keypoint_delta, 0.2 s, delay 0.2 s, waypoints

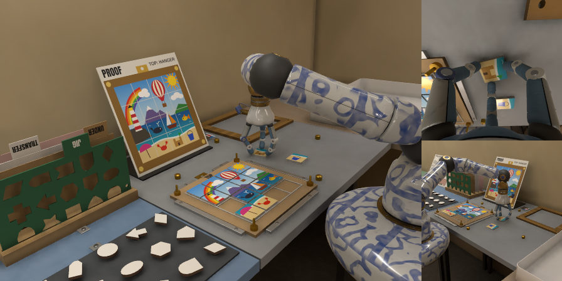R 135 480 1098, 0 100 0, 97 0 25, 45, tips 0 -31 146, 27 15 147, -26 15 147. Base. Camera 1321, -2 37 93, 100 6 0

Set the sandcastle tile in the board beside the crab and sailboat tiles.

R502473394527500485476500521t500506498i490495497m509495497 B500500500
